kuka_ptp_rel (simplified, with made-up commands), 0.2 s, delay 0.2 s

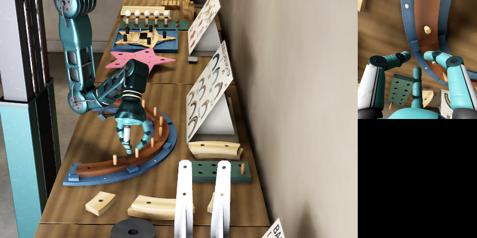R joints 21 -4 136 -41 -111 -131, 288 -155 952, 0 -1 -100, 5 100 -1, 31, tips 0 -24 152, 21 12 152, -20 12 152. Torso joints 743. Base. Camera 635 -1575 1788, -12 88 -45, 99 15 2

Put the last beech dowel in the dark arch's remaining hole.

PTP_REL {A1 -2.88, A2 6.57, A3 -8.73, A4 1.35, A5 2.88, A6 -0.81}
GRIP(31.1)
